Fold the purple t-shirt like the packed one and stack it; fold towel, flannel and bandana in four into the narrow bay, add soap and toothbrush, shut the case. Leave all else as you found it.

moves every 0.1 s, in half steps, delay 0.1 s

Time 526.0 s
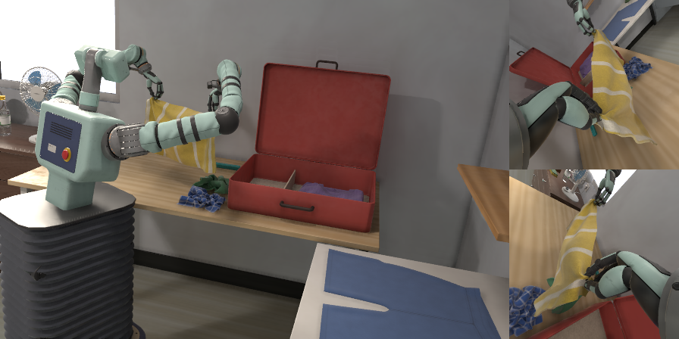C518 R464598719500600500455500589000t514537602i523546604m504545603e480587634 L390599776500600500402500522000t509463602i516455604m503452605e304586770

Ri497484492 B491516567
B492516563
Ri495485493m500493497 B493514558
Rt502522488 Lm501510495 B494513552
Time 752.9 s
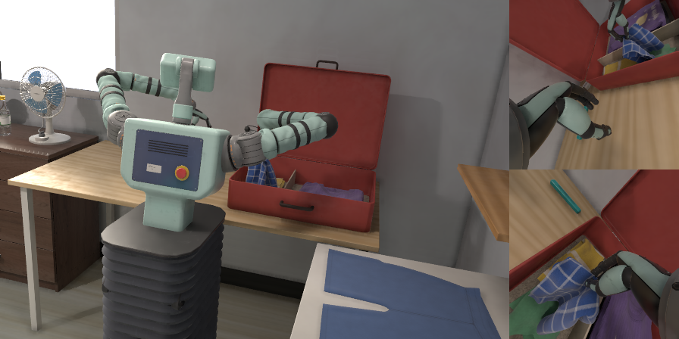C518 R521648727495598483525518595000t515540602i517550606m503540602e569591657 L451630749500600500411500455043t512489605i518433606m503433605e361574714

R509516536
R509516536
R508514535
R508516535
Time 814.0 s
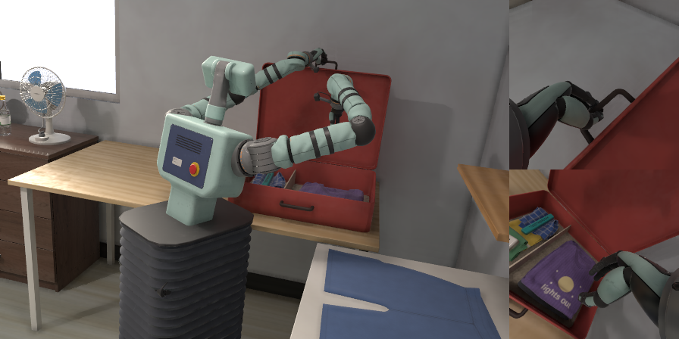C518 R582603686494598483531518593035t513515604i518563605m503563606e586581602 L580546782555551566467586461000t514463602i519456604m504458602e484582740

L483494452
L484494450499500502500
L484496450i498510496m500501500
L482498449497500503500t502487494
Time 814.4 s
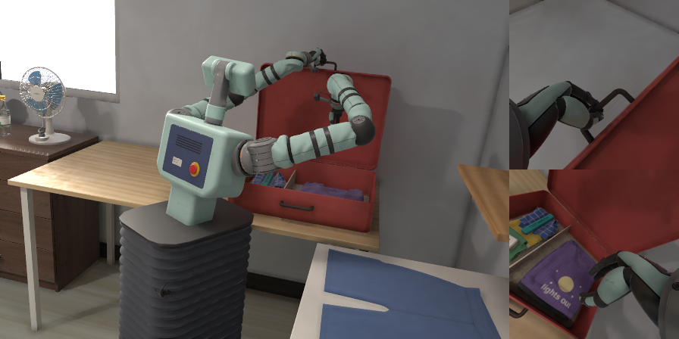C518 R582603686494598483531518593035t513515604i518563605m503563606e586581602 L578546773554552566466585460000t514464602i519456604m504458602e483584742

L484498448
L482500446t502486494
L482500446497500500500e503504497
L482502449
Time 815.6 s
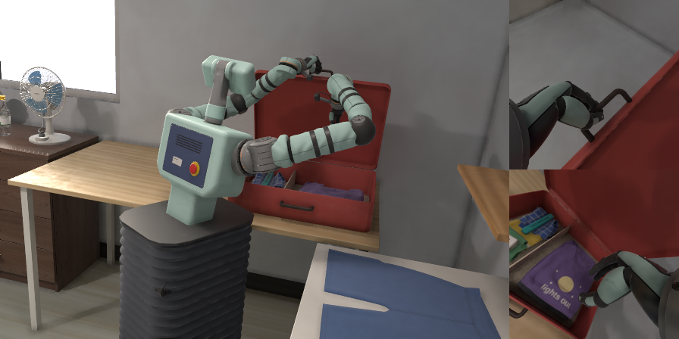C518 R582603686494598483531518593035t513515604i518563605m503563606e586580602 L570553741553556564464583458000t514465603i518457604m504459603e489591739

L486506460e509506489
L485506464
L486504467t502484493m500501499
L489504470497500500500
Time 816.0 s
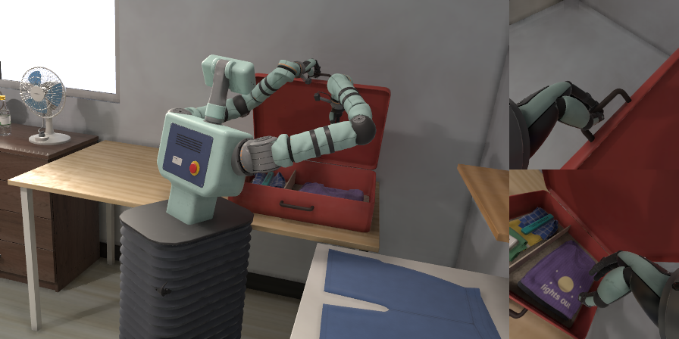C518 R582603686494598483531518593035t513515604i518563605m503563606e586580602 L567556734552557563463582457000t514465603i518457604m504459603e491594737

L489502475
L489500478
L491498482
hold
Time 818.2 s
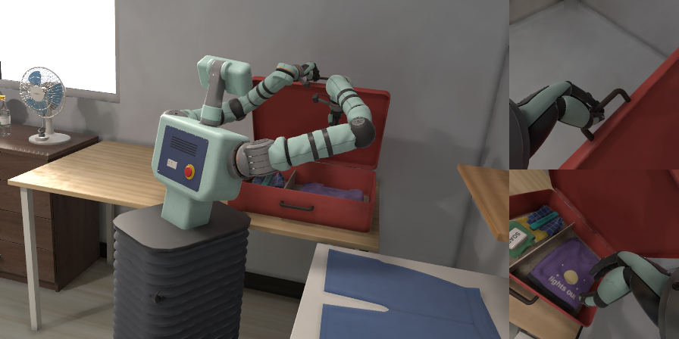C518 R579604676494598483531518593035t513515604i518563605m503563606e583580591 L566559729552558563463581456000t514465603i519458604m503460602e487596728

L501492524 B487493501
L501492527 B487492501
L500492528 B486492500
L501492527 B486492500
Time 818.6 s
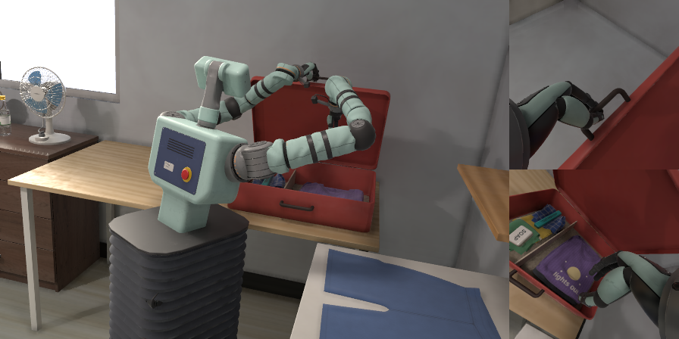C518 R577603669494598483531518593035t513515604i518563605m503563606e582580585 L566559729552558563462581456000t514464603i517457604m503460602e483594724

L500492528 B486492500
L501492530500500500500i499511495 B486491500
L501490530 B485491500
L501490530 B485492501
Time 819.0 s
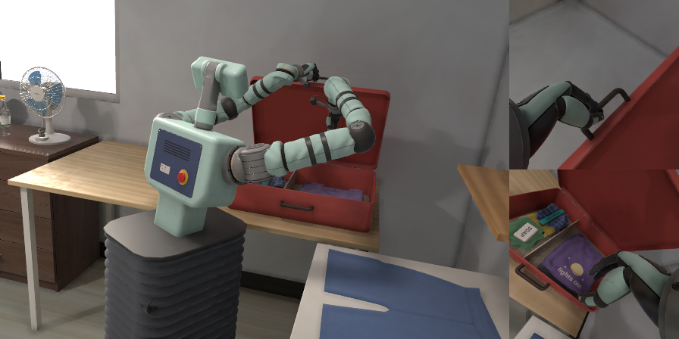C518 R576603662494598483531518593035t513515604i518563605m503563606e580580578 L566559729552558563462581456000t513464603i517457604m503460602e479594719

L500492528 B486492501
L499492530 B486491500
L500492531t502484493 B486491500
L500492528e491488505 B486492500
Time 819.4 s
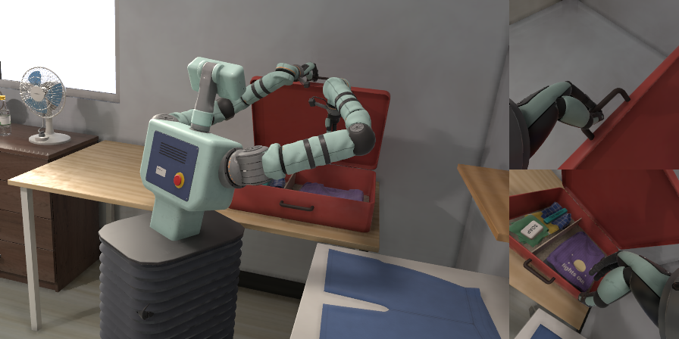C518 R574604655494598483531518593035t513515604i518563605m503563606e578580571 L566559729552558563462581456000t513464603i515457604m503460602e475593713

L500492528 B486492500
L497492529 B487492500
L498492527t502483493 B487493500
L498492527 B487493500
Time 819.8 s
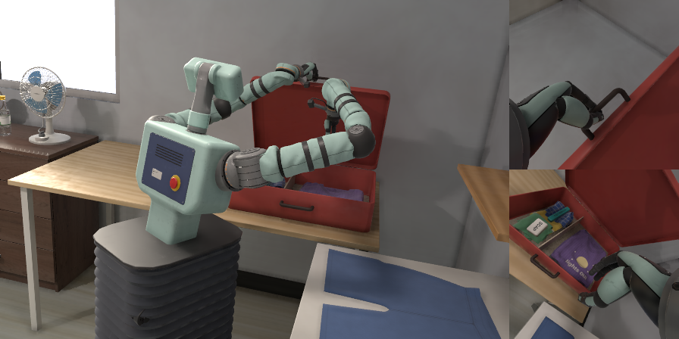C518 R572603648494598483531518593035t513515604i518563605m503563606e576580564 L566559729552558563462581456000t513465603i515457604m503460602e472591707

L497490526 B488493501
L498490524 B489493501
L496492523t502483492m500502499 B489494500
L495492522 B490494500
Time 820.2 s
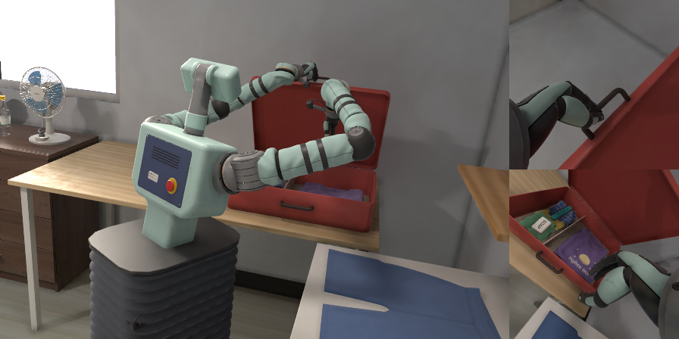C518 R570604642494598483530518594035t513515604i518563605m503563606e575580558 L566559729551558563462581456000t513465604i515457604m503460602e470590701

L495492519 B491494500
L496492517m501501500 B492495500
L496492515 B492496500
L494492513 B493496500
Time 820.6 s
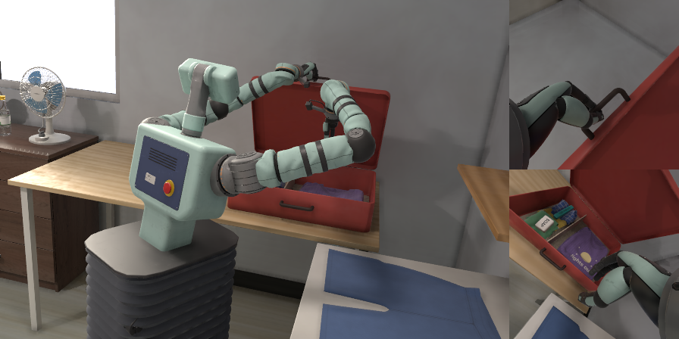C518 R569604637494598483530518594035t513515604i518563605m503563606e573580554 L566559729551558563462581455000t513464603i515457604m503460602e469590696

L493492512 B494497500
L492492509 B495497500
L491492508 B496497500
L493492505 B497498500
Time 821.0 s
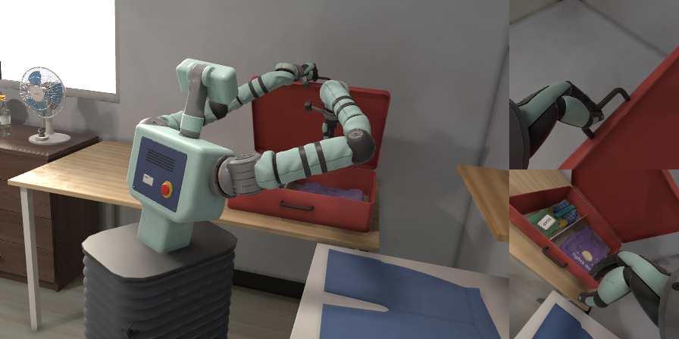C518 R568604634494598483531518594035t513515604i518563605m503563606e572580550 L566559729552558563462581456000t513464603i515457604m504460603e468589693

L492492504
B499500500
hold
hold
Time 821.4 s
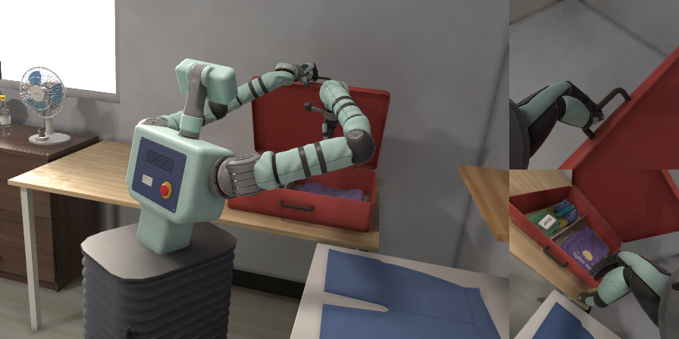C518 R568604634494598483531518594035t513515604i518563605m503563606e572580549 L566559729552558563462581456000t513464603i515457604m504460603e468589692

hold
L495498488
L494502476498500499500
L490506471t502486494i502510496m500501500
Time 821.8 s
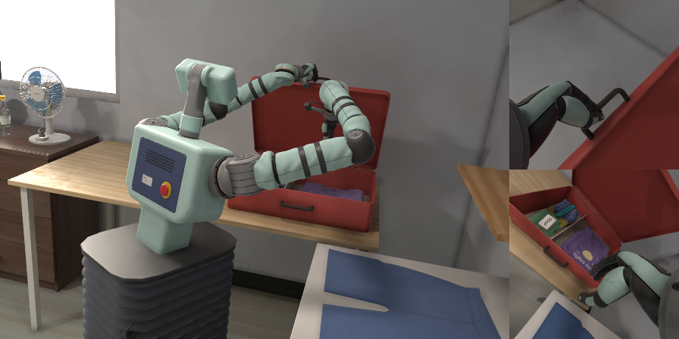C518 R568603634494598483530518594035t513515604i518563605m503563606e572580549 L566559727552558563463581455000t513464603i515457604m504460603e468589691

L488508467t502484493i502511495m500501499
L488510464t502486494i502510496
L488514461499500502500t502484493i500511495
L486516457t502483493
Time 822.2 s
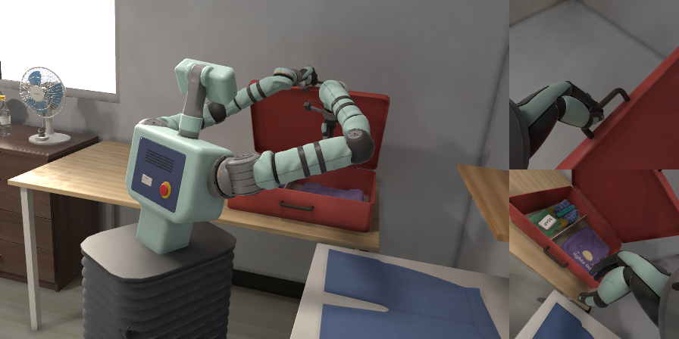C518 R568603634494598483530518594035t513515604i518563605m503563606e572580550 L564563721552558563463581455000t514464603i518457605m504460602e468593693

L486518454499500502500i498511495
L487520453497500503500
L486524452t502483492
L486526452i502512495m500502500e503522500
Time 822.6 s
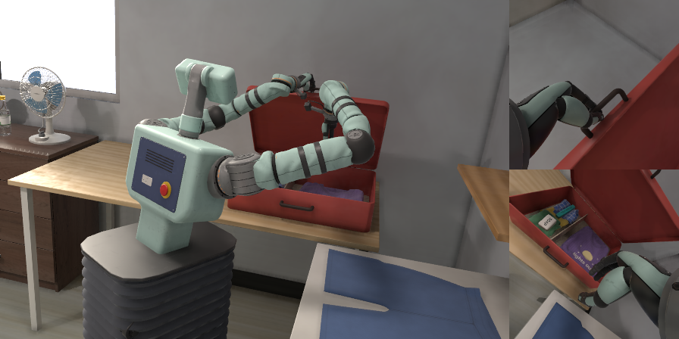C518 R568604634494598483531518594035t513515604i518563605m503563606e572580549 L562569712551560562462580454000t512465604i514457604m504460602e468598694

L486528452497500503500
L484532450
L485534449t502482492
L488534449497500503500m500501499
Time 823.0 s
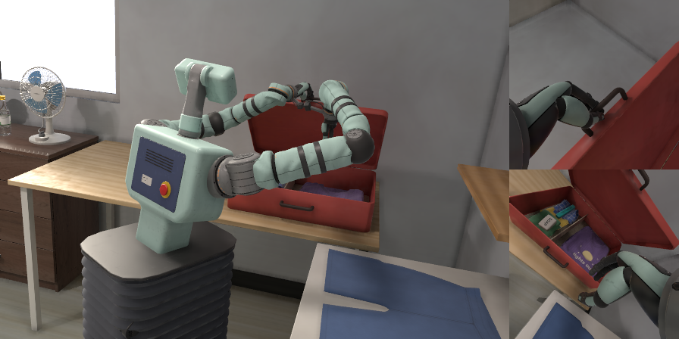C518 R567603634494598483531518594035t513515604i518563605m503563606e572580549 L559577703551561561461579453000t514465604i519457605m504461603e469605694

L487536450t502482492
L487538450497500503500e509532489
L488540451e509532489
L489540454497500503500e509536486
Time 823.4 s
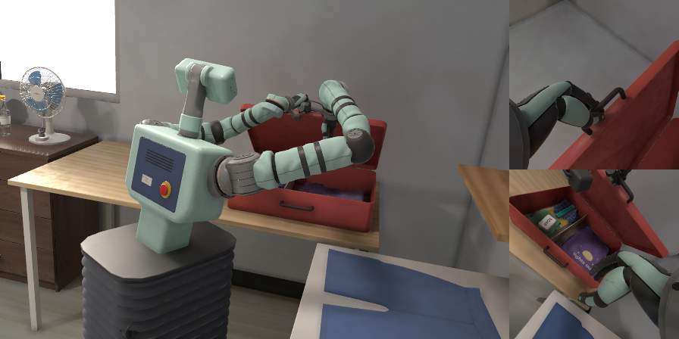C518 R568603634494598483531518594035t513515604i518563605m503563606e572580549 L557587694550562560461578452000t514465604i519457605m504461603e470613692

L487540456e509538486
L489542457497500503500e506536487
L489542460
L489540463497500503500t503482492i497512494
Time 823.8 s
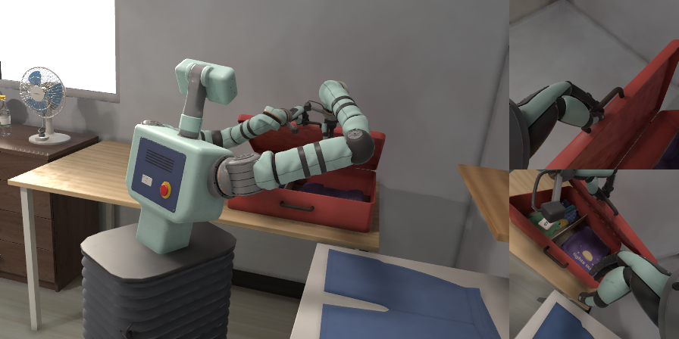C518 R568603634494598483531518594035t513515604i518563605m503563606e572580550 L555597686549564559460577451000t514465604i519457605m504461603e472622689

L490540465
L491538467
L491538470497502503500
L493534471e499522492
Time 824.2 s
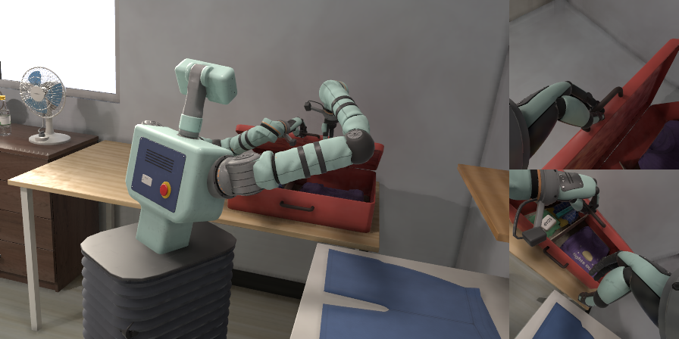C518 R568603634494598483531518594035t513515604i518563605m503563606e572580549 L553607680549565559459576450000t515465604i520458604m504461602e472630686

L493532474t504482492i496512494e499520492
L494530476499500502500e499520492
L494528479e499518492
L495522481e499516492
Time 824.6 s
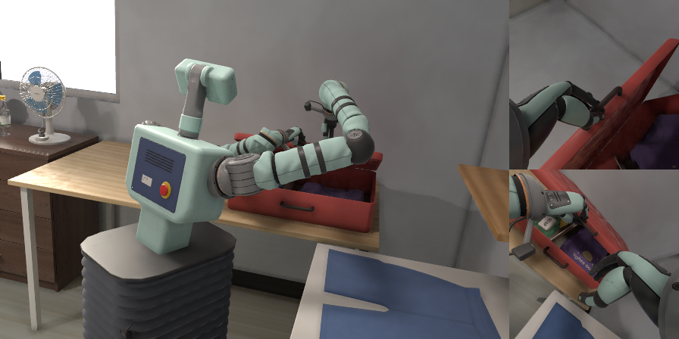C518 R568603634494598483531518594035t513515604i518563605m503563606e572580550 L552615676548566558459576449000t515465604i521458604m504461602e471635685

L496518483497500503500e498512493
L496508486t504481492i496513494
hold
hold
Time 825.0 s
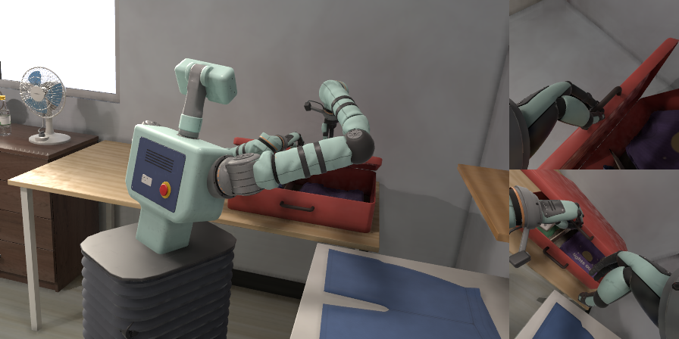C518 R568603634494598483531518594035t513515604i518563605m503563606e572580550 L552619675548567557458575448000t515464604i518457605m504461602e471638683

Lt506482491i500513494
L495496496t501482492i502512495
L497502495502502501500
L498510490t501483492i499514493
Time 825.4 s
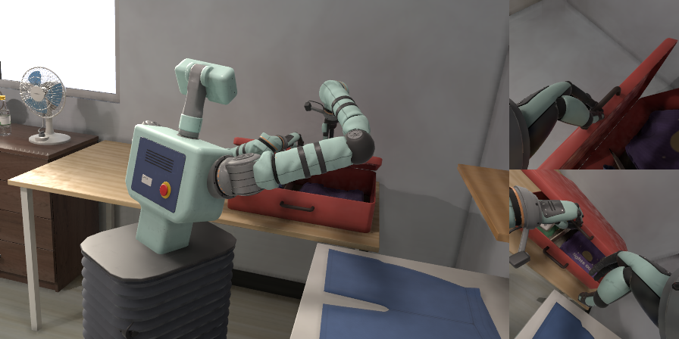C518 R568603634494598483531518594035t513515604i518563605m503563606e572580550 L552619674548567557458575448000t514463604i518456605m504461602e471639683

L497518487500500503500t502483492i498515493
L496524486
L496530486499500502500i500513494
L494534485i500514494
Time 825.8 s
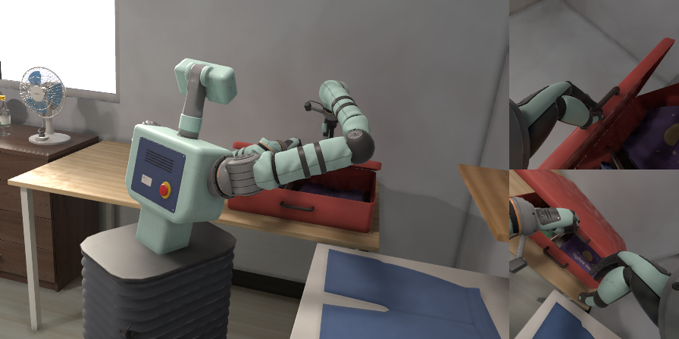C518 R568603633494598483531518594035t513515604i518563605m503563606e572580550 L552625672547567557457574449000t514463604i516456605m504461602e470641682

L494536485499500502500i501513494e493516496
L494538485e493514499
L494540485497500503500t503483492i497516492
L496542486
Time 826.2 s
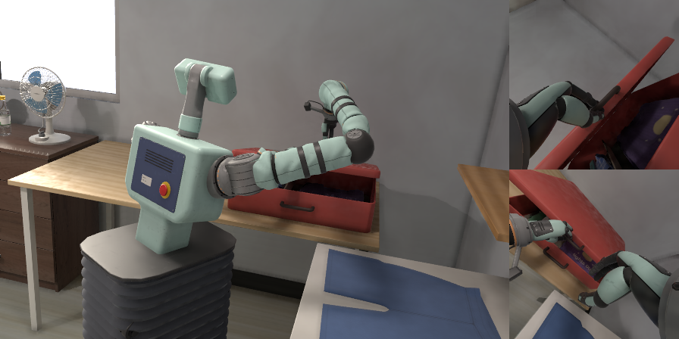C518 R567604634494598483530518594035t513515604i518563605m503563606e572580550 L551634670547568557457574448000t515463604i520456605m504461602e468645681

L496542486m500501500
L493542489499502502500i499515493
L495540491i499514494e490510500
L495536493499500502500e493506499
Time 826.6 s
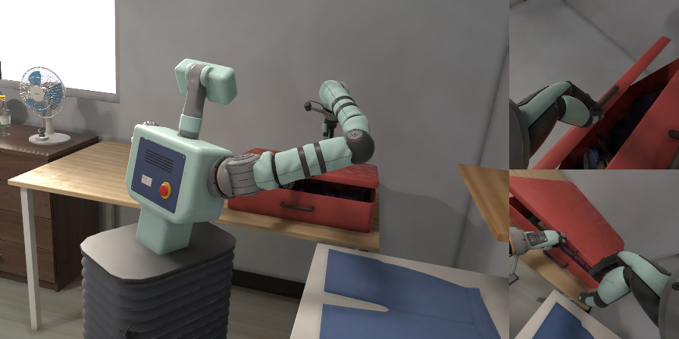C518 R568603633494598483531518594035t513515604i518563605m503563606e572580550 L550644668546569556456572447000t514463603i517456605m504461603e466650679

L495532493t504483492i498516492
L496526492i494518491
L498520493499502504500t502483492i494517491
L497516495i498516492
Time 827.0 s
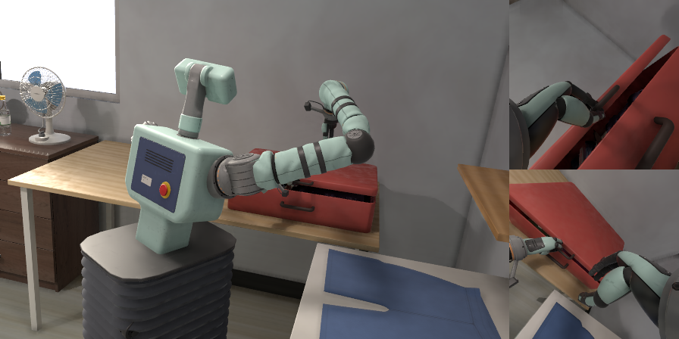C518 R568604633494598483531518594035t513515604i518563605m503563606e572580550 L550651667546569555456572447000t515463603i518456605m504462602e464653679

Li499515493
L496500499500500500500
Li500514494
Lt503486494i500512495
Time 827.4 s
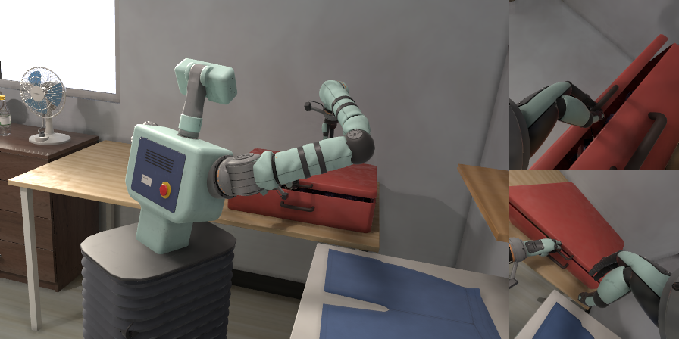C518 R568603633494598483531518594035t513515604i518563605m503563606e572580550 L550653667545570555455571447000t515463603i516456605m504462602e464653678

Lt503488495m500499500
L497498497t503486494i500514494
L497502497498500499500t503492497i502509497m500498501
L497504497t503495498i502507497m500497501
L497502497t503493497i501509496m500498501
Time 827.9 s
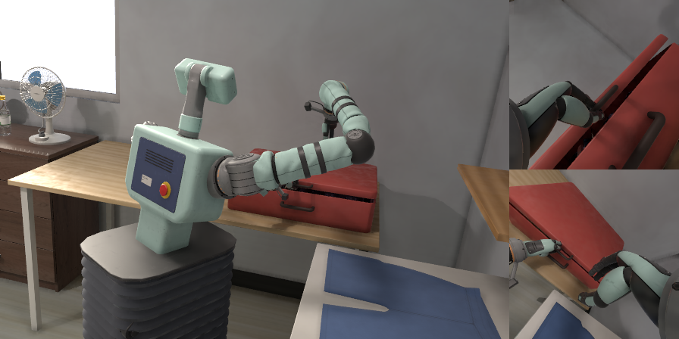C518 R568603633494598483531518594035t513515604i518563605m503563606e572580550 L550654667546570555455571446000t515463603i516455606m504461602e464654678

L498502496499500502500t502490496i500511495m499500500
L498504496t502487495i499512495m500501500
L497504497t503486494i499513494m500502499
L497502497t503484493i499514494m500502499
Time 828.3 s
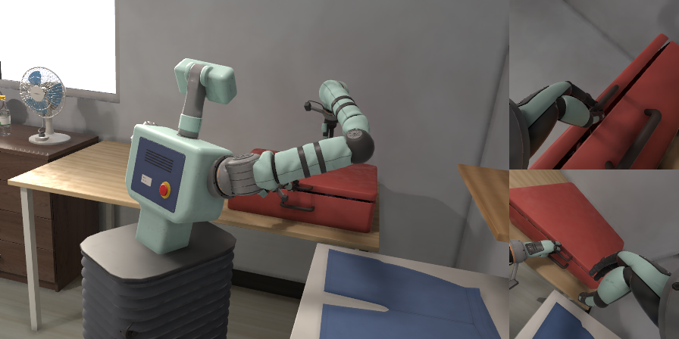C518 R568603634494598483531518594035t513515604i518563605m503563606e572580550 L550656667545571554455571446000t515464604i518456605m504460603e463654678

L497502497t504484493i499515493m500502499
L498504496
L497504497t503490496i502510496m500499501
L497502497t503492497i501509496
